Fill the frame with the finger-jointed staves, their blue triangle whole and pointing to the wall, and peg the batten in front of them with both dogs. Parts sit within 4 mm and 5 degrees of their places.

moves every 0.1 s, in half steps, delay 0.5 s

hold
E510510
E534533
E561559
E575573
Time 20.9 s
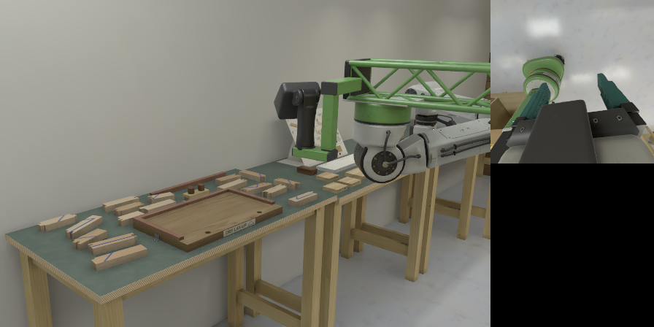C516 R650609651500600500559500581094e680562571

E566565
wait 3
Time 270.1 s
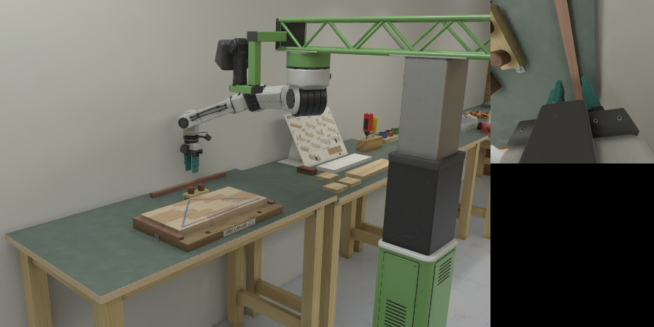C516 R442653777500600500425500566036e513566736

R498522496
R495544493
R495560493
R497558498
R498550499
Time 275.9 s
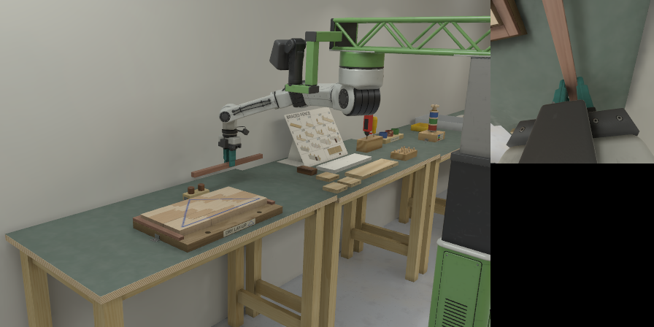C516 R484647777500600500425500566020e557562738

R505498427
R505498402e532472513
R505498386
R505498378
R506500377498498499500
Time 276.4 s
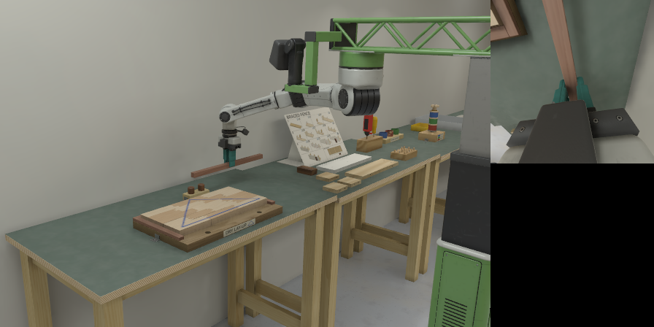C516 R484647774500600500425500566020e560561740

R506498377e500484500
R507498375e490484497
R507498375e484494496
R506498377e475500491
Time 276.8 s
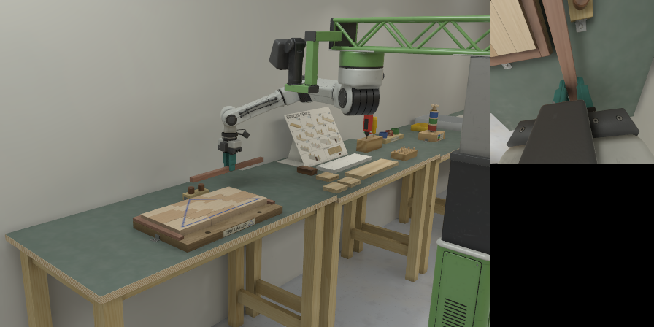C516 R485647753500600501425499566020e565556742

R506500377e469500489
R506500377500498500500e461504487
R506498377e454508480
R506498377e447512476
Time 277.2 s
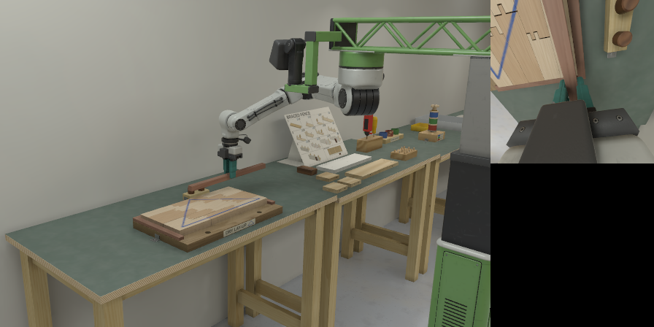C516 R487647726500600500425500566020e564554741

R506498377498498499500e441516471
R506498377e441518466
R506500377e434522458
R505508386e434524453
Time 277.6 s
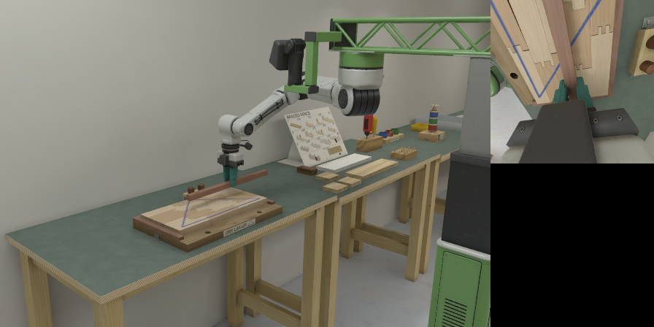C516 R488647700500600501424499565020e555555738

R506518400e444530457
R505530431e462532467
R503542463
R501540487
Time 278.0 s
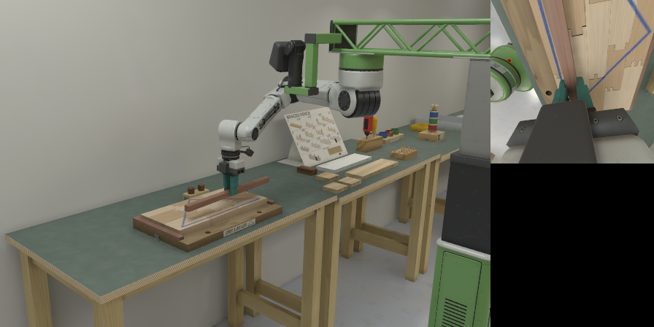C516 R489646673500600500424500565020e542558730

R500532496
R500516500
hold
hold
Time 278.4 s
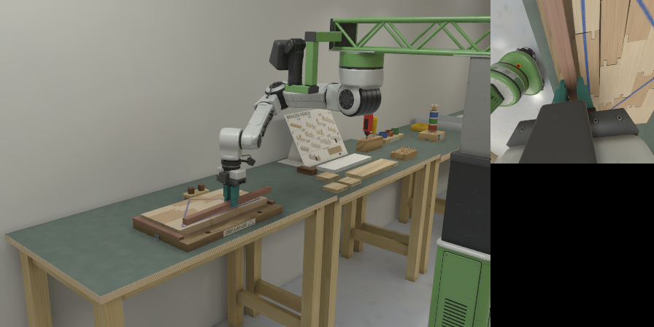C516 R490652655500600500424500565020e533565723

hold
R500500500
R500504500
R500508500
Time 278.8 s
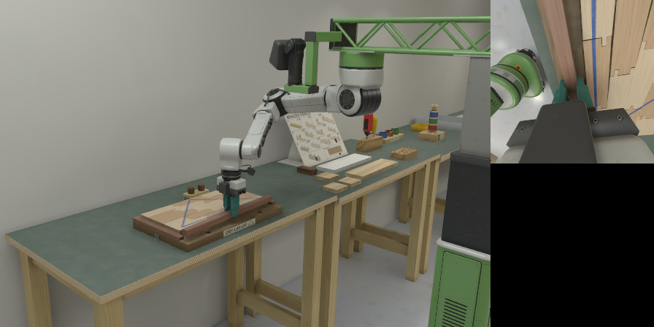C516 R490658654500600500424500565020e533569722

R500510500
R500510500
R500510500
R502508501
R503506502
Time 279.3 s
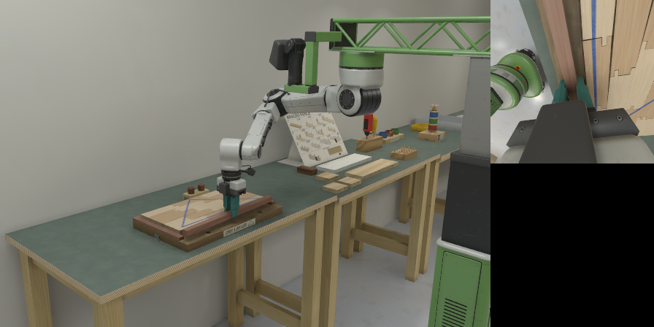C516 R490658654500600500424500565020e533570722

R504504505
R508500507
R509498508
R508498509
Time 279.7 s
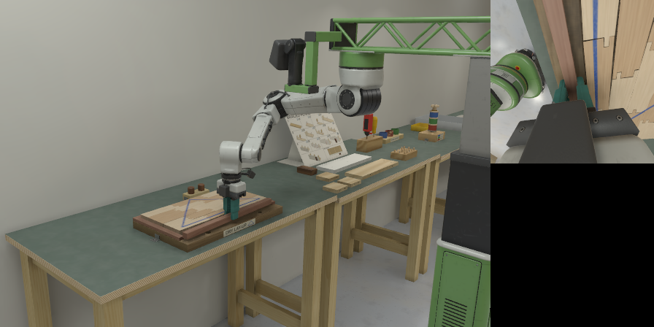C516 R490661654500600500424500565020e533571722

R507500508
R500498500
hold
hold
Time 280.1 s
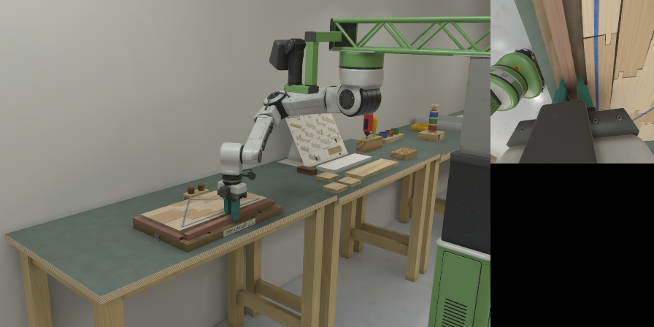C516 R491662655500600500424500565020e534572723

hold
hold
hold
hold
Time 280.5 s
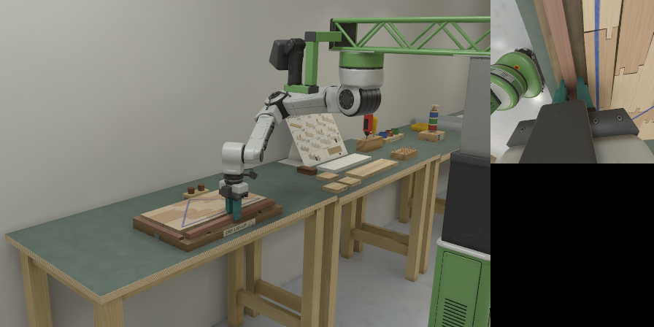C516 R492662656500600500424500565020e535572723

R500500500
hold
R499498502500502500500
R497498501500504500500
R497500501500506500500
R497500501500506500500
R499502502
R499504502500500500510
R500502500500500500506
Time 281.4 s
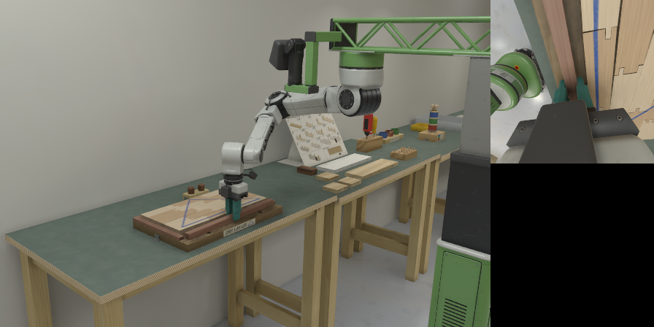C516 R491662656500600500425500566020e535572723

hold
hold
hold
R500500500
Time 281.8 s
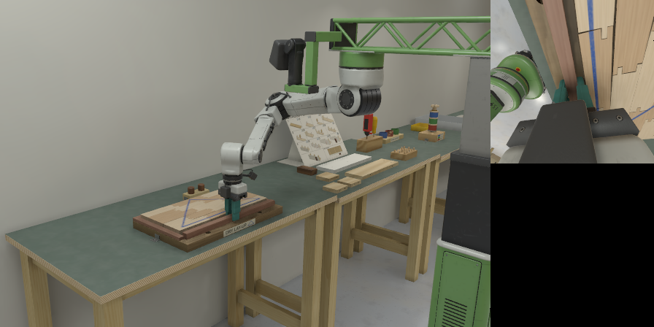C516 R491662656500600500426500568020e535573723

hold
hold
hold
R500480500
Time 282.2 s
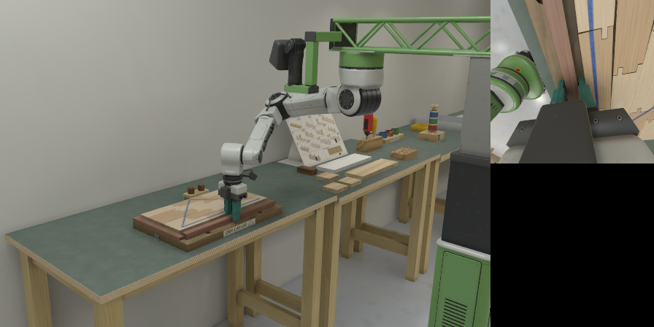C516 R491662656500600500427500568026e535573723

R504462498
R513460489
R523474476
R529494468e492502493
R531512469e492512491
R520528481e496524491
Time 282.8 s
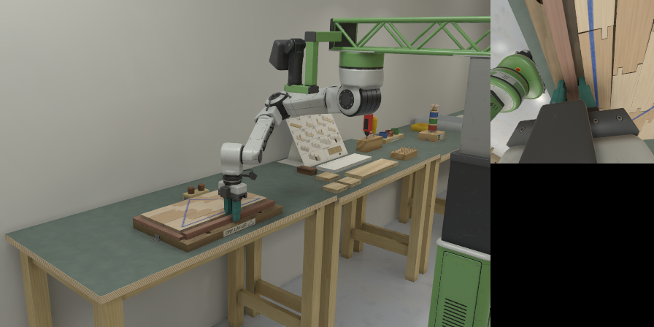C516 R491660656500600500426500568026e535570724

R506536494e499526493
R495526504
R491510508
R490502510
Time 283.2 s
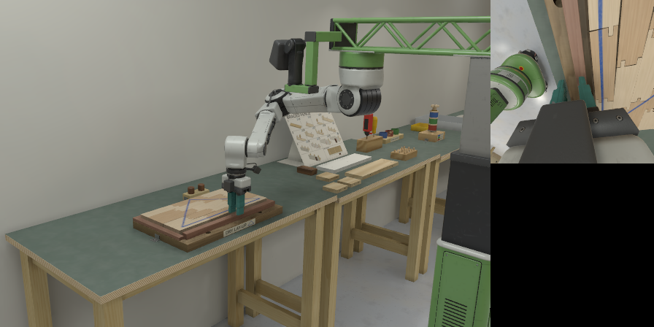C516 R496656651500600500426500568026e534570723

R490502510
R490500510
R491498508
R493498505
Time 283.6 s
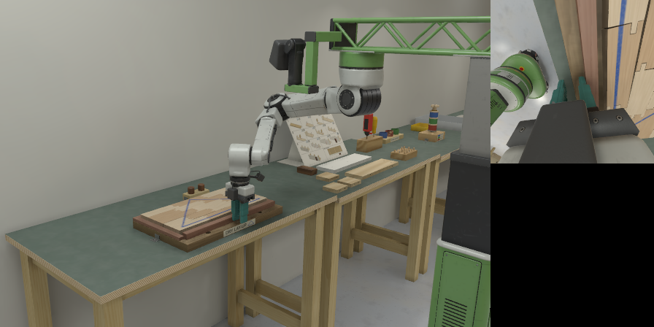C516 R497662650500600500427500568026e534574722

R496500502
hold
R499500502
hold
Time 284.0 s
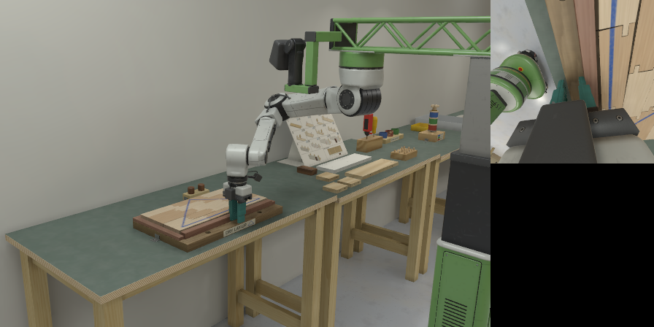C516 R495662652500600500426500568026e535573722

hold
R505500496
R509496492
R512476491
R505456496
R494446510e501458510
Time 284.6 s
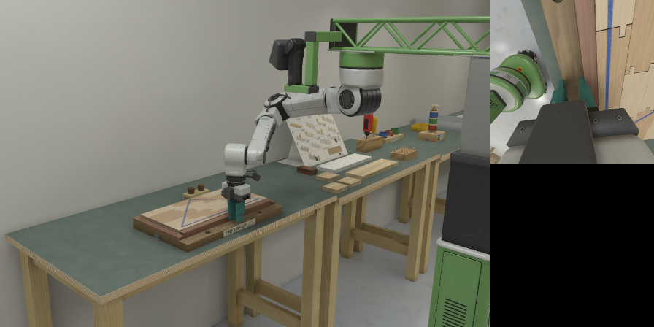C516 R494662653500600500426500568026e534573722

R482448531500504500518e509452517
R467462557500518500500e523464525
R451478578500532500500e529480526
R438490596500546500500e532492525
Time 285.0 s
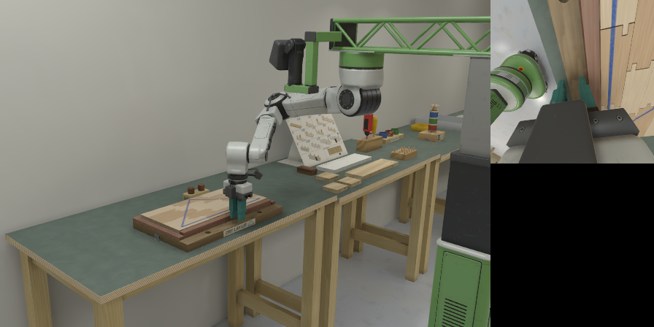C516 R495657651500600500427500568026e535571723

R433496605500558500500e528496520
R431498608500566500500e520502514
R432500611500570500500e512510507
R432500611500574500500e502508501
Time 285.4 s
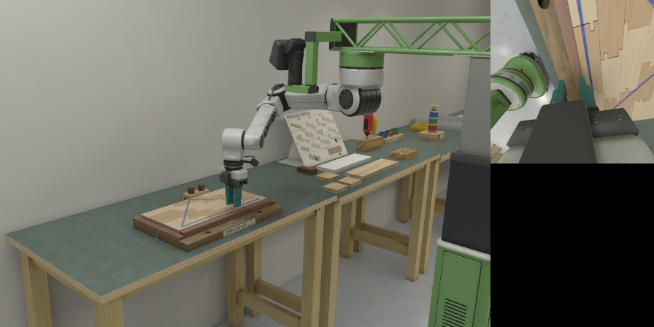C516 R489649662500600500436500576033e539564727

R432500611502576501500e496510495
R431498608502574501500e484510488
R431500608502570501500e474510481
R432500606502566501500e465512473
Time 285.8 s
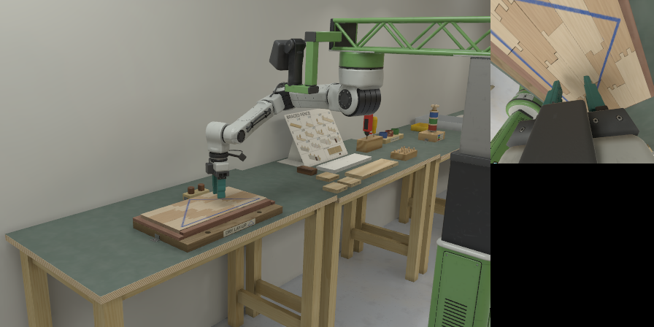C516 R474649685500600500477500597044e543564730

R434500603500560500500e455510463
R442500589500546500500
R455498571502534501500
R469498547502520501500
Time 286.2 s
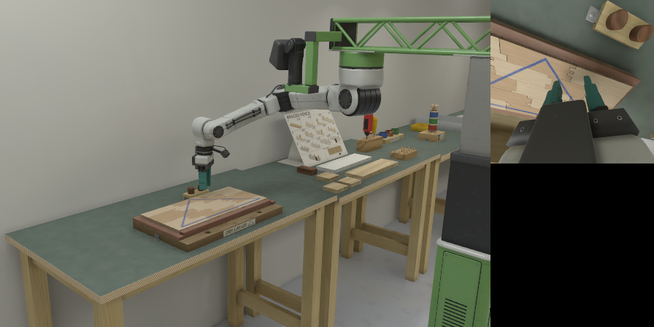C516 R459649709500600500532500595044e540566728

R481500529502510501500
R490500513502504501500
hold
hold
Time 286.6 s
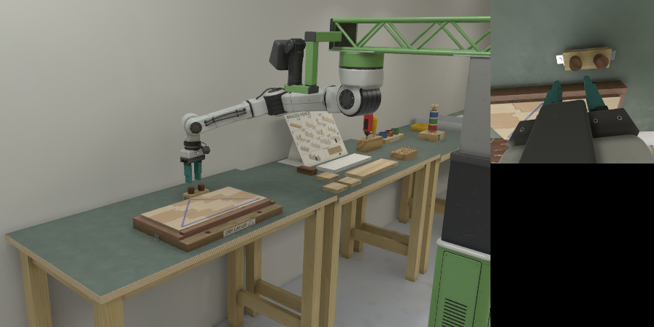C516 R447649729500600499564500577044e530569720

hold
hold
R507516492
R512534486
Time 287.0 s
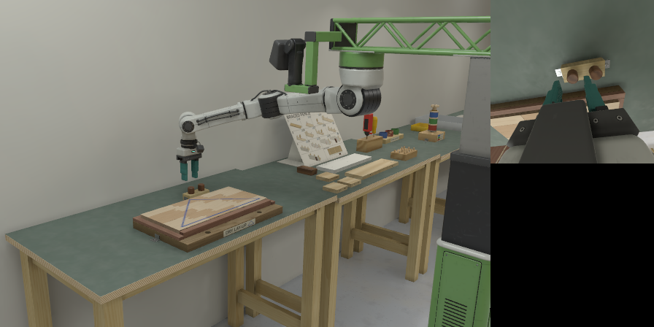C516 R445649733500600500568500574044e527570716

R511546488
R507548492
R502542497
R501532498e494512487
R500516500
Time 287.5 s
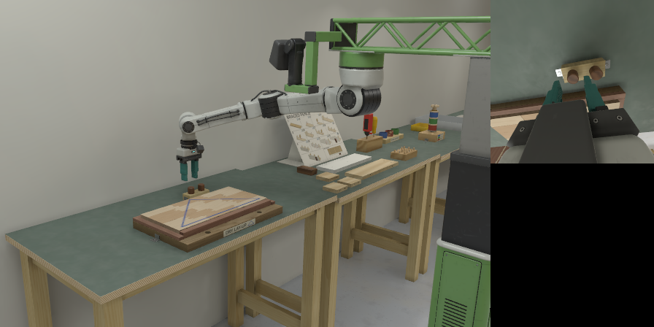C516 R446651731500600500567500574044e528572717

hold
hold
R500498500500500500460
R500498500500500500460
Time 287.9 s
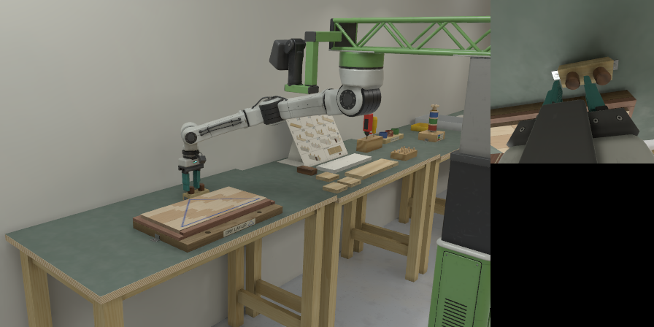C516 R447661730500600500567500574044e528577715

R500498500500500500460
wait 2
R500500500500500500465
R501500498
hold
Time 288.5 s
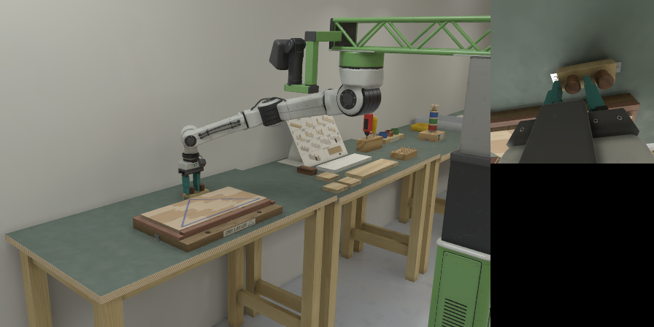C516 R447662730500600500567500574044e527577714

hold
hold
hold
hold
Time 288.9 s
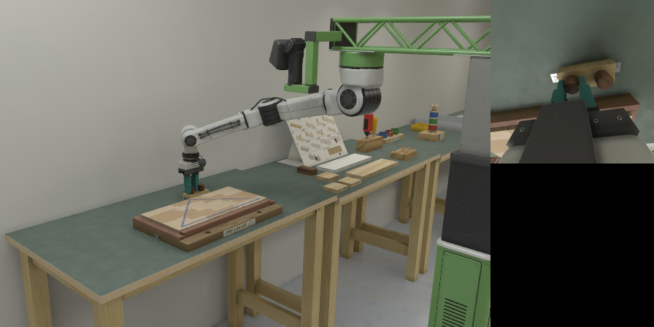C516 R447662730500600500567500574027e527577714

R500478500
R501452498
R501432489
R506430473
R516446440e523458532
R524464405e524466527
R529482385e513482517
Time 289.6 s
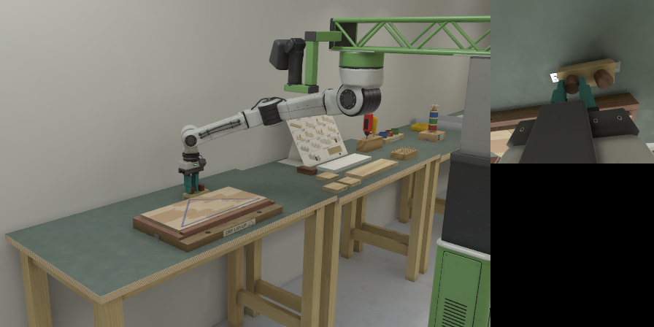C516 R447659730500600500567500574027e529574716

R531494377e505492507
R533500374e500500500
R531500373e487498490
R530500374
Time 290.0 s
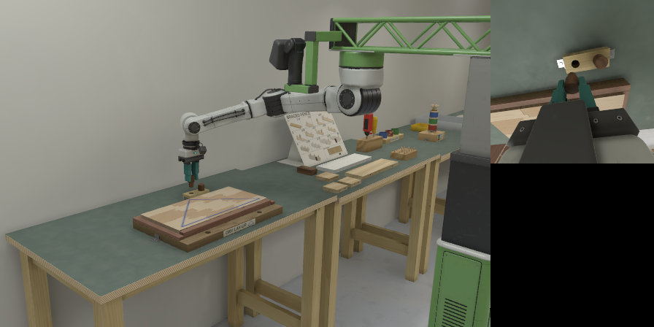C516 R449647721500600500567500574027e533566723

R532500375
R530498374e472504472
R531500373e465504464
R530500374e462508458
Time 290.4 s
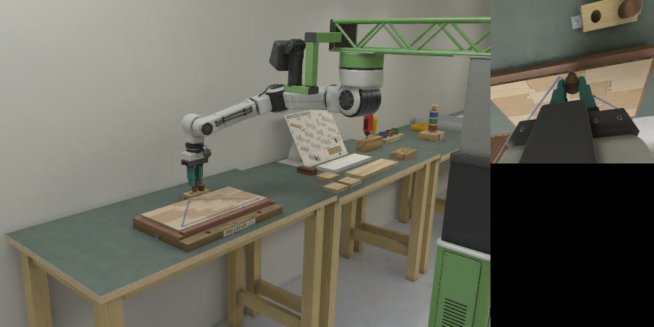C516 R456645695500600501568500574027e533565723

R532500375e459510451
R530502379e457510446
R529504385
R523510407
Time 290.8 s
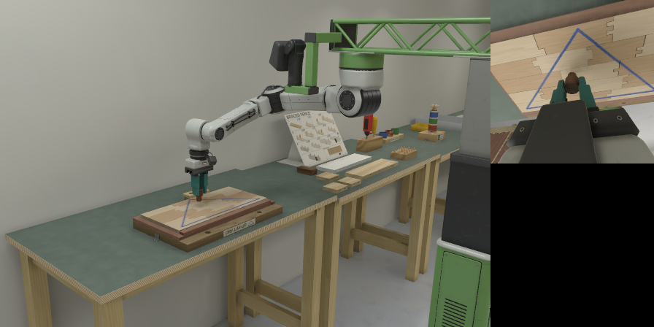C516 R462645668500600500567500574027e527566717

R518516432
R509520464
R502520488
R501512498
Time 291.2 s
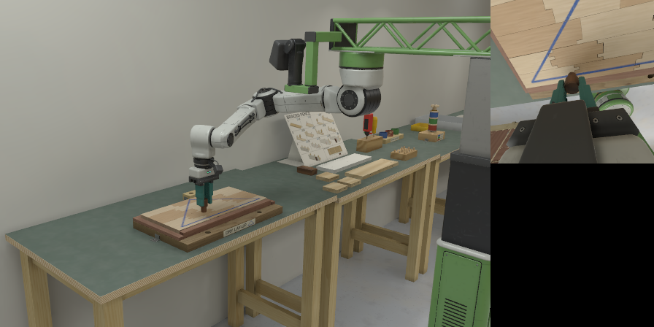C516 R469646641500600501568500574027e519568706

R500504500
hold
hold
R502500501
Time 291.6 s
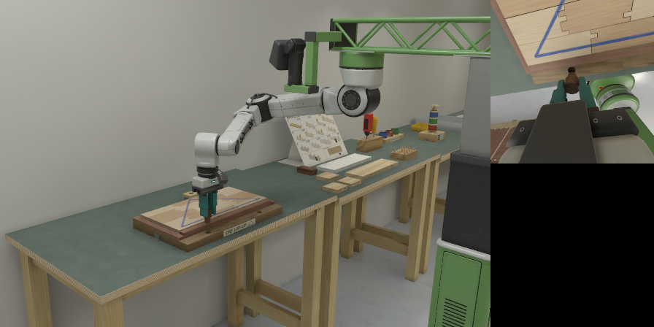C516 R471649629500600500567500574027e516572700

hold
hold
hold
hold
hold
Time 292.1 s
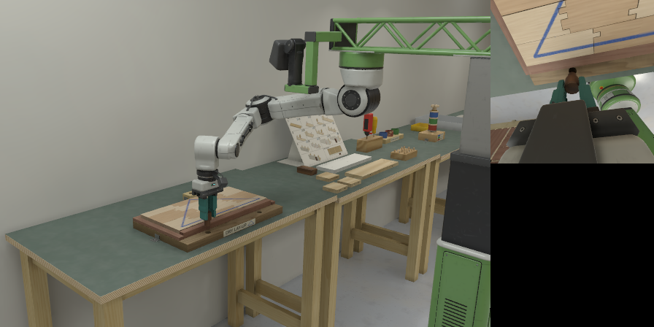C516 R472650629500600500567500574027e516573700

hold
R500502500
R500506500
R503510499
R503510499e498500496
R500510500
R500510500
R500512500
R500512500
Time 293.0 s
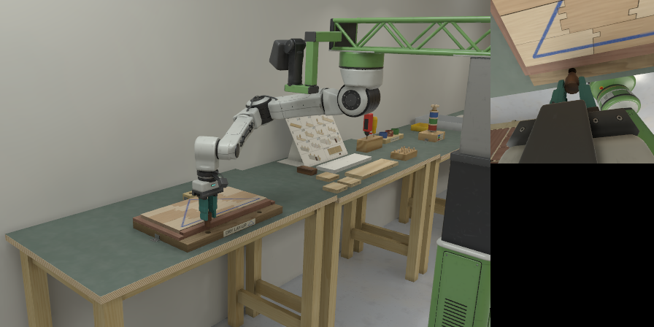C516 R472651629500600500567500574027e516574700

R500510500
R501510498
R501512498
R502512501
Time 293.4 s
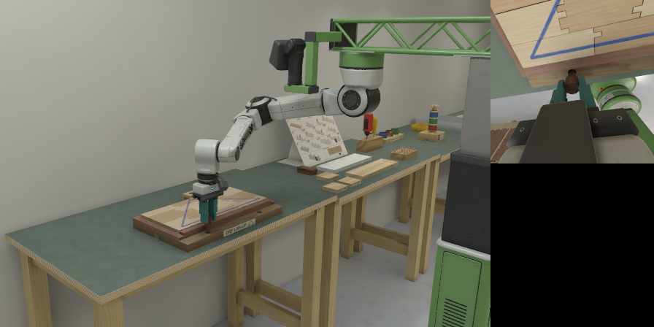C516 R472654629500600500567500574027e516574700

R502510501
R500514500
R500512500
R500510500
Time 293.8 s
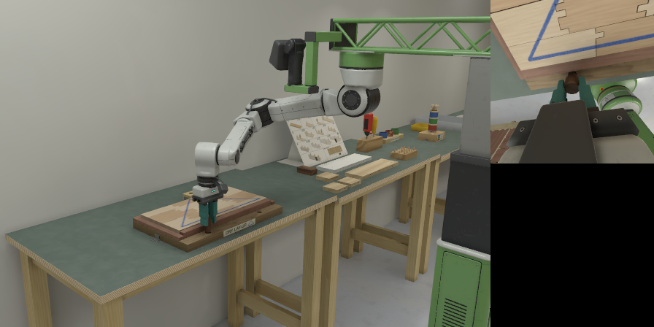C516 R472656629500600500567500574027e516576699

R501510498
R501510498
R500510500500500500511
R500508500
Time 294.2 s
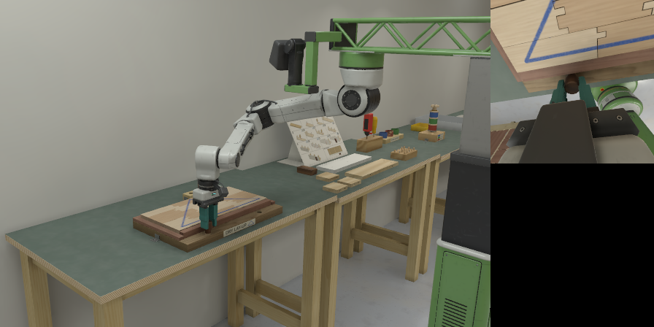C516 R472659629500600500567500574027e516578699

hold
hold
hold
hold
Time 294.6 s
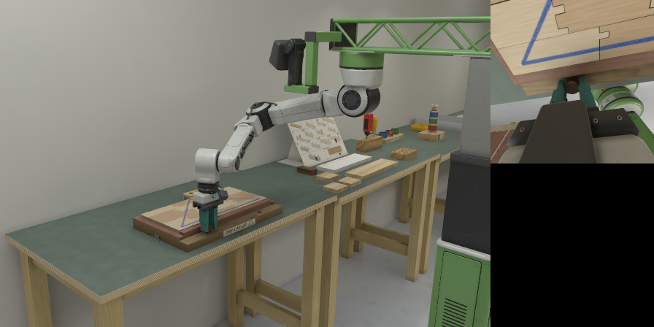C516 R472661629500600500568500574027e517579699

R500478500e496482502
R501458503e497468510
R498446515
R496446532500500500506
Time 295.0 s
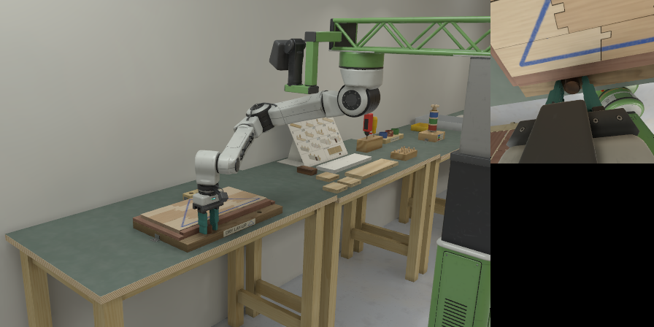C516 R472662629500600500567500574038e517580698

R490458566
R485474595e533474556
R482488612e542478560
R482494616e543482557
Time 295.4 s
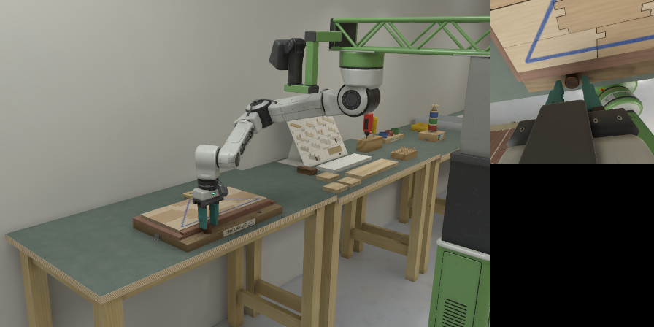C516 R472655630500600500567500574038e516575700

R483500619e543490550
R483500619e540492543
R481498618e539488541
R481498618e536490534
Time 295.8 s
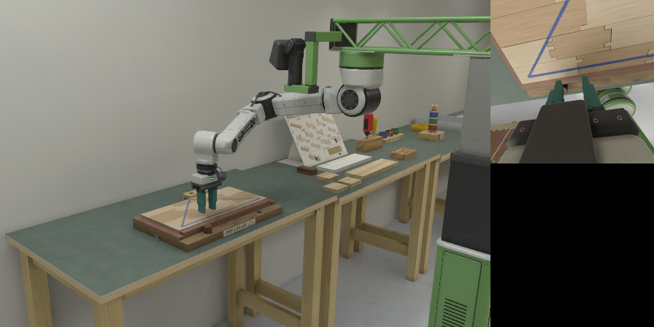C516 R469649648500600500567500574043e523569712

R482498616e534496529
R482500616e528496523
R482502616e524498518
R481500618e514496512
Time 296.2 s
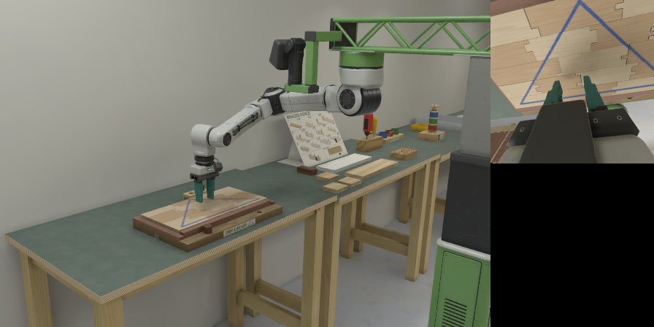C516 R465649674500600500567500574044e532567722

R483498619
R484498617
R483498615
R483500610e487506490
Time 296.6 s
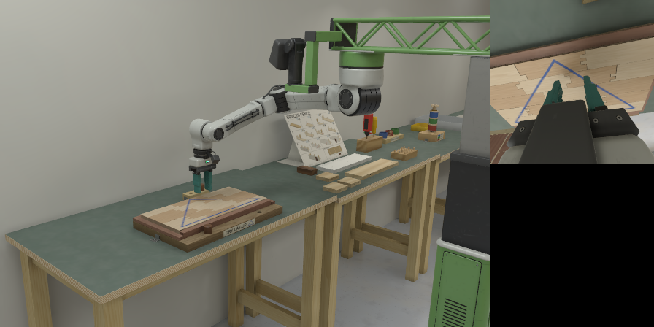C516 R461649699500600500567500574044e539566727

R486500593e482502487
R488498574
R491500548
R495500529
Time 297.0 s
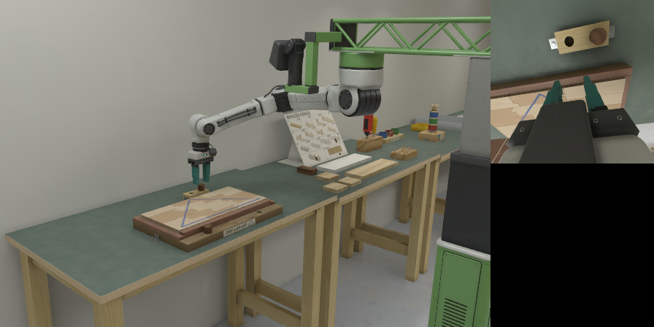C516 R457649724500600500567500574044e540567728

R497498514
R499498506
hold
hold
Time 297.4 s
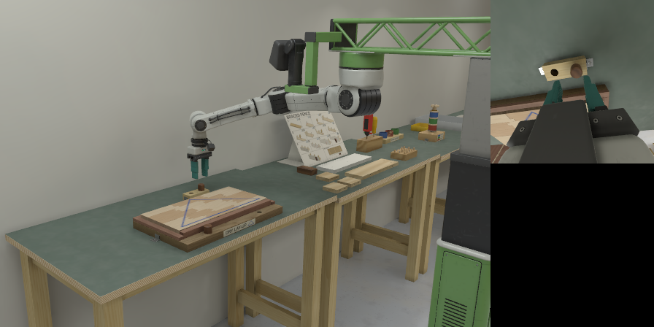C516 R455649741500600500567500574044e537568725

R507518495
R512536491
R509548492
R504546498
R503542499
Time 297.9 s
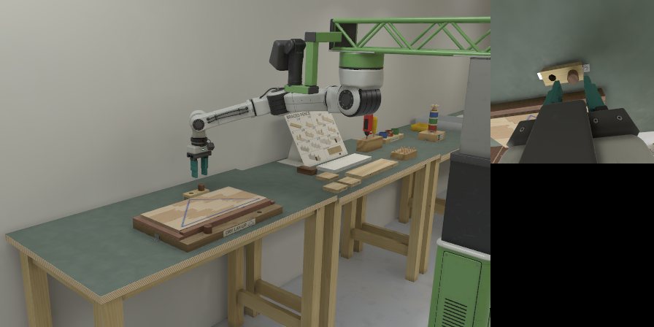C516 R454649743500600500567500574044e536568725

R501530498e492512491
R501516498
hold
hold
